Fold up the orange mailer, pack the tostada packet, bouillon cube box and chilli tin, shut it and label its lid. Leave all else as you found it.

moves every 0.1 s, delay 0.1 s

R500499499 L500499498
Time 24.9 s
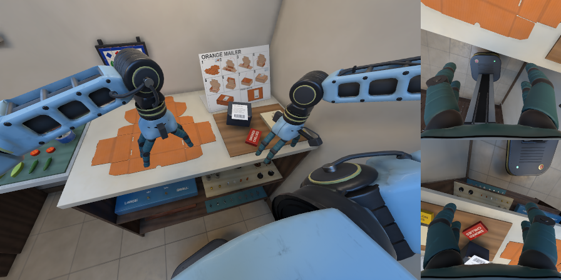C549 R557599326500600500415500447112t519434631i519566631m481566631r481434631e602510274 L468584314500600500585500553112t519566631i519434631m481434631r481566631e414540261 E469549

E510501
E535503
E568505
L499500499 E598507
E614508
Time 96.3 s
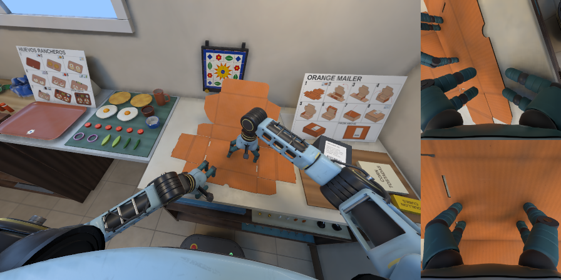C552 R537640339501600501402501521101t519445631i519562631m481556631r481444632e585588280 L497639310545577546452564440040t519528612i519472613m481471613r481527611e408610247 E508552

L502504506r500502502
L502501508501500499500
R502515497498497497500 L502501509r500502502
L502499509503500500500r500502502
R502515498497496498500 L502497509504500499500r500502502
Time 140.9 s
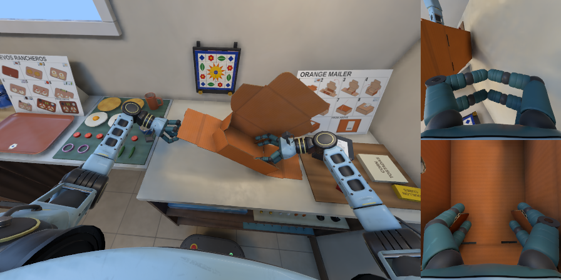C552 R552628336415549519518494598088t518449631i519552631m481543632r481455632e602599248 L468624350586549483452587509000t519502607i519489607m481488606r481502606e413598283 E508552

Rr500462487 Li500504498m500503499r500497499
Ri500480502m500548481r500461487 Lt500498498i500505497m500504498
Rr500461486 Lt500499499i500503499m500501500r500499500
R500499499500500500500t500507501m500549480r500460485 Lt500501500i500500501m500499501r500501501
R498500499i500479502r500459485 L498500499r500502501
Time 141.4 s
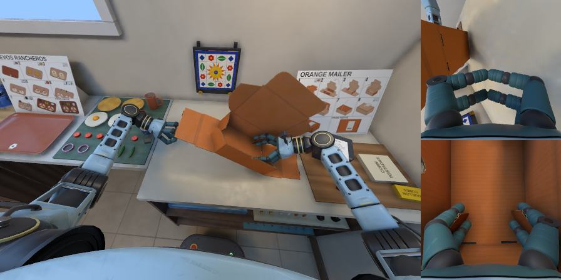C552 R550628336415549519518494598087t518449631i519552631m481543632r481454632e602600249 L465627351585549483452587509000t519502607i519490607m481488607r481501606e413598283 E508552

R496500499500500499500r500458484 L495502499501499501500t500501501r500501501
R494500499t500507501 L494504500
R495500500i500479502r500457483 L495505500t500497498i500505497m500504498r500496498
L496504500t500493495i500510493m500509494r500492494
Rt500508501i500478502r500456482 L498502499i500510493r500492493
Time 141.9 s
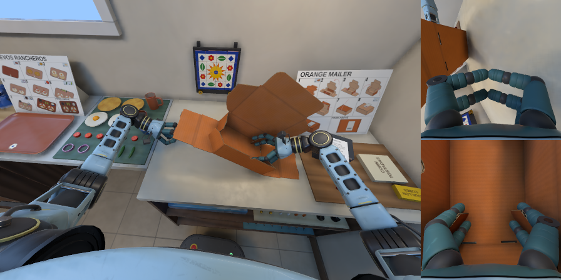C552 R548628336416551518518494598086t519449631i519552631m481543632r481454632e602600249 L464629351585550485451587509000t519503608i519490608m481489607r481502607e413598283 E508552

Lt500497498i500505497m500503498r500497498
Rr500455481 Lt500502501i500499500m500498501r500502501
Ri500478502 Li500498500m500497501
Rr500455480 Lr500502501
hold
Ri500477502 Lt500495495i500509493m500508494r500493494
R500499498r500455481 Lt500491492i500514489m500514489r500487489
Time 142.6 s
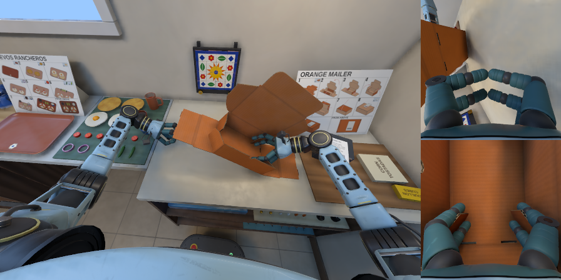C552 R548628336416551519518494598086t519450631i519551631m481543632r481454631e602600249 L463629351585550485451587509000t519504608i519489608m481487608r481503607e413598283 E508552

R500499497 L499499498r500488489
R501499497 L499498497t500496496i500507494m500507495r500493494
Lt500499499i500502498m500502498r500498498
Ri500477502 L500499498t500503501i500497501m500497501r500503501
Lt500503502i500496502m500496502r500504502
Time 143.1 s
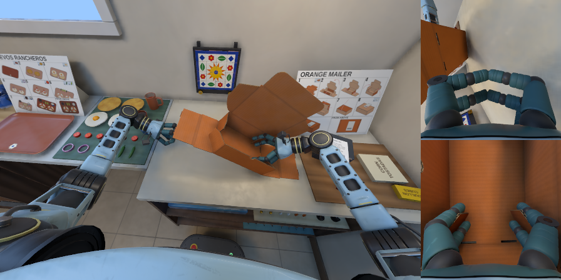C552 R549628336416551519518494598085t519450631i519551631m481543632r481453631e602600249 L463629351585550485451587509000t519503606i519491606m481489606r481501606e413598283 E508552

R500499499t500508502i500477502
Lt500499499i500502499m500502499r500498499
Rt499509502 L500498499499499500500t500495497i500507496m500507496r500494496
L496491499494496503500t500504508i500500507m500500507r500503508
Rt499509501 L491481499488491507500t500530522i500476522m500477522r500530523
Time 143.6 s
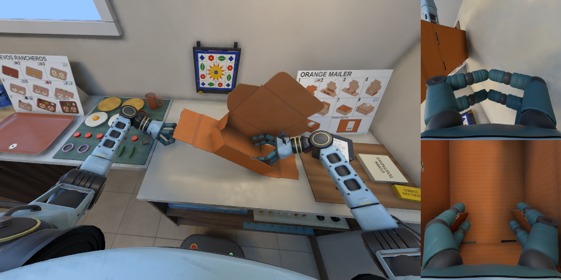C552 R549628336416551519518494598085t519449631i519550631m481542632r481453631e602600249 L463629351585550485451587509000t519504607i519490606m481488606r481502606e413598283 E508552

L486469499480484511500t500546523i500461523m500463523r500548524
Ri500482501 L482458498473478515500t500544514i500460517m500462517r500543516
Rt500501500i500501500m500507497r500496498 L483451498469474517500i500472506m500474506r500531505
Rt500494499i500515499m500480507r500520507 L487447497467471518500t500510500i500486501
Rt501493499i500518498m500473508r500526508 L493445497468469519500
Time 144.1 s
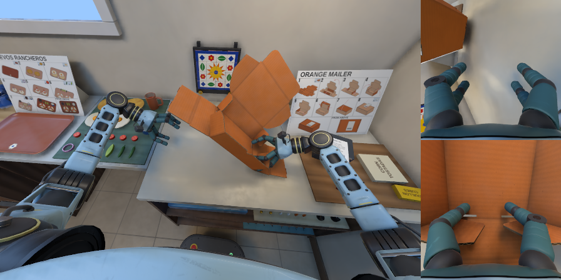C552 R549628336416550519518494598060t518457632i519533633m481578622r481423623e602600249 L457615351579561488439572468088t519553631i519449631m481449631r481549631e407594282 E508552

Ri500515498m500474507r500525507 L500444497468468519500i500498500
Rm500485504r500514504 L508444496469467519500r500501500e493470519
Rt500498500i500504499r500509502 L517447495471467520500e494463523
Rr500506502 L527453492475469520500e498463524
Rm500499500r500503500 L536461490480471520500e507468526
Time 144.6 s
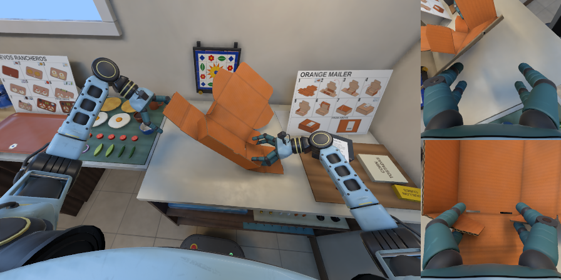C552 R549628336415550519518494598083t519450631i519550631m481551631r481449631e602600249 L459594350564576491451531419092t519554631i519446631m481446631r481554631e402584287 E508552

Rr500501500 L544471489485474519500e514472526
Rr500499500 L549481489488477518500i500500499e522477526
Rr500499500 L552494489492483514500
L553504489495489509500
L552512489498493506500
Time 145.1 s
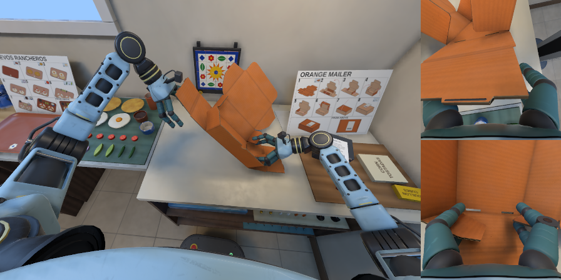C552 R548628336415550519518494598084t519450631i519550631m481550631r481450631e602600249 L475585347547588492474505403092t519554631i519446631m481446631r481554631e408573298 E508552

L551517489499495505500
L550520490500496505500
L549522490500496505500i500500501
L540525492500497504500i500501501
Rr500498499 L528527493500498503500
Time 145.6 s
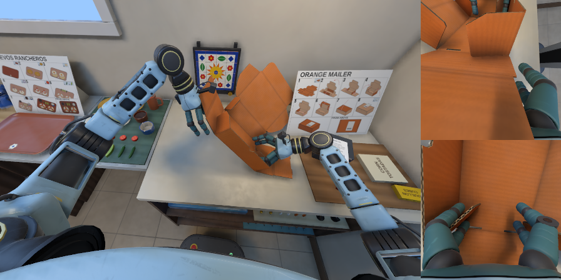C552 R549628336416550519518493598085t519449631i519550631m481550631r481452631e602600249 L497593343539592494483501401093t519554631i519445631m481446631r481554631e420575303 E508552

Rt500501500r500496499 L513525496500499502500
Rt500502500 L502521498i500503501
R499499499r500493499 L495518499i500504501
R501499499t500503500r500491499 L492517499
R503500499r500490499 L490518500500501498500
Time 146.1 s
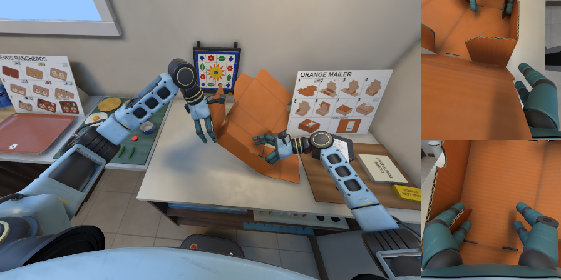C552 R549628336416550519518493598085t519449631i519550631m481550631r481455631e602600248 L501601342537593494485500401094t519554631i519444631m481446631r481554631e423578303 E508552

R505500498t500503500m500501500r500489499 L488520501499501496500i500504501
R507500498500499501500r500488499 L485523501499501494500i500504501
R508500498r500486499 L483528502499501492500
R509500498t500502501r500485498 L481533502498501492500i500503500
R510500498r500484498 L482537502498500491500
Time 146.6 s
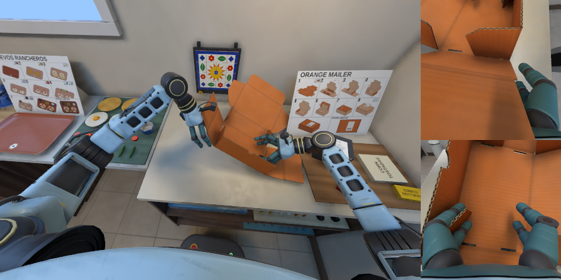C552 R551628336416551519518493598084t519450630i519550631m481549631r481456632e603599248 L496610343544590493484500401089t519554631i519448632m481446631r481554631e418582299 E508552

R512501497t499502501m500502500r500482497 L484541502498500491500i500499499
R513501497499498502500r500480497 L486542502498500490500
R515502497499497503500r500478496 L489543502498500490500i500497499
R516502497r500475495 L492542502498500491500
R515502498500496504500r500474495 L495540502498500493500i500498500
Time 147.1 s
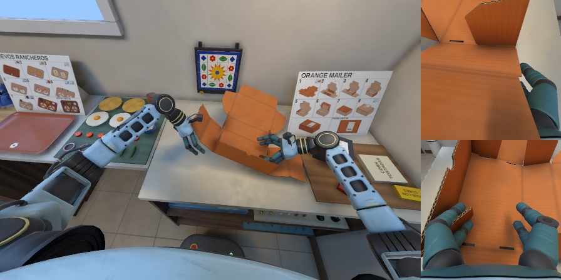C552 R555628336417553520519493598084t519450631i519550631m481550631r481458632e605599248 L490625345557582492485501401090t519554631i519448631m481446631r481554631e413589291 E508552

R511502499m500500499r500473494 L496535501498500495500
R506502499m500499500r500472494 L497528500499500496500
Rr500471493 L498522499499500498500
R501504498r500470493 L500516499
R501506498t499506500m500501500r500469492 L502511499
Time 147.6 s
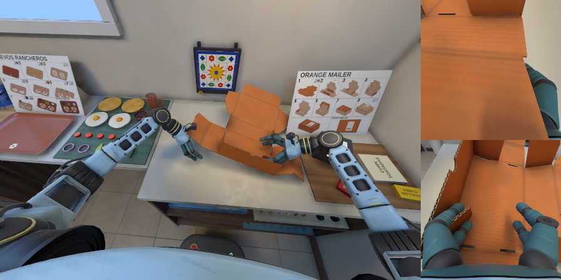C552 R557629335418553519517492598086t519447631i519550631m481550631r481457631e605598248 L487636345564576491485501401092t519554631i519446631m481446631r481554631e411594286 E508552

R501507498r500467492
R501507499t499507501r500466491 L504504499500501502500
Rt500508501r500464491
Rr500463490
R502505500t499509501r500462489
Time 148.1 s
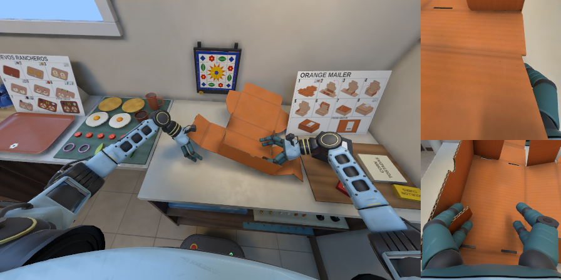C552 R557630335418553519517491598087t519447630i519550631m481550631r481457631e605598249 L487638345565575491485501401092t519554631i519446631m481446631r481554631e412595286 E508552

Rt499510501r500460488
Rt499511502
Rr500459487
Rt499512502r500458487
R501502500
R501499500t499513502r500457486 L502502500t500495500i500506500m500507500r500494500
R501497500t499514502 L498500501t500489497i500512495m500513494r500488495
R501495499r500456485 L491498501t500489496i500512494m500513493r500488494
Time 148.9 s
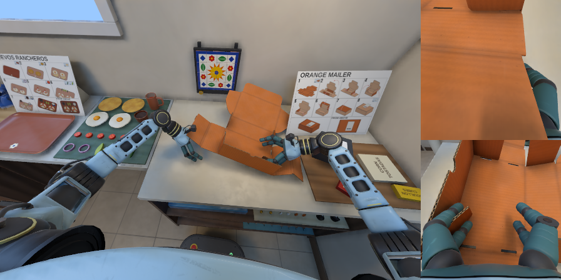C552 R557629335418553519517491598087t519447630i519550631m481550631r481457631e605598248 L487638345565575490485501401087t519551631i519449631m481449631r481551631e412595286 E508552

R501495499t498514502r500456484 L479495502t500487487i500515486m500517484r500485486
R500496498t498514502r500456484 L466491503t500484483i500516484m500515484r500484484
Rr500455483 L453487506500500502500t500486485i500513486m500512487r500486486
Rt500512502 L443485508500500503500t500490490i500509490m500508492r500490490
L439482509t500496499i500507498m500508497r500493498
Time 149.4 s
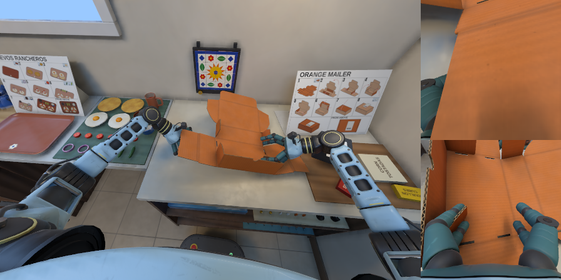C552 R557627335416551518516492598084t517450631i519550631m481550631r481450631e604598248 L475635346563577490485500401041t519528613i519471613m481472613r481529614e406592284 E508552

R498501499 L440477508500500504500t500498498i500502498m500502498r500499498
Rt500514501 L452465503501500507500t500495498i500507497m500507497r500493497
L466452497501500511500t500490493i500515491m500513492r500486491
L482442491502501514500t500499499i500501499m500501499r500499499
L492437488502501515500t500504501i500495501m500494502r500505501
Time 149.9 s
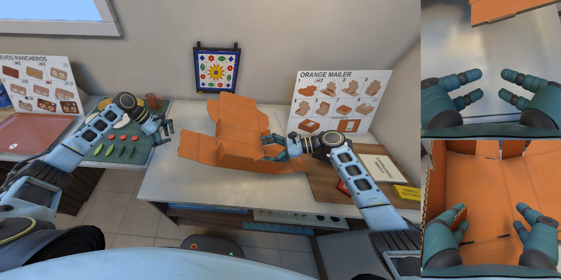C552 R557627335416551518516492598084t518450631i519550631m481550631r481450631e605598248 L456622348556582492485500401020t519519607i519483607m481483607r481517607e397585281 E508552

Rr500461484 L501435485502500516500i500491503r500509503
L507436482502500516500m500494502
L521445478502500517500
Rt500514501 L535455473503500517500m500499500e515482526
L547467470503500517500e520478530
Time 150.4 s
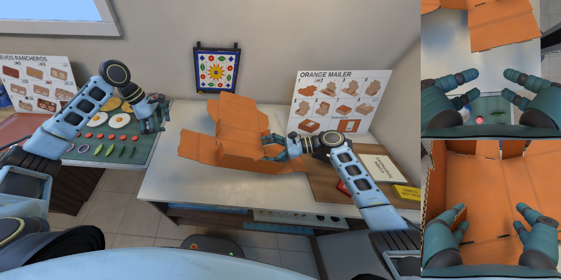C552 R557627335416551518516492598084t518450631i519550631m481550631r481450631e604598249 L458598341537593494485500401034t519525610i519475610m481475610r481525610e395575286 E508552

L553474469502500516500e524472533
Rt500513501 L554480469502501514500e528469533
L551484471502501513500e532468532
L543487475502500511500e529472526
Rt500513501 L533490481501500508500e525475520
